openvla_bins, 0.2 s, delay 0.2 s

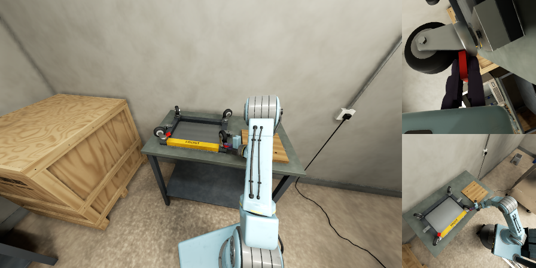R 153 73 810, -73 -18 66, 10 92 37, 8. Camera 618, 0 -78 -63

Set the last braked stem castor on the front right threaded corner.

133 131 124 128 129 126 74
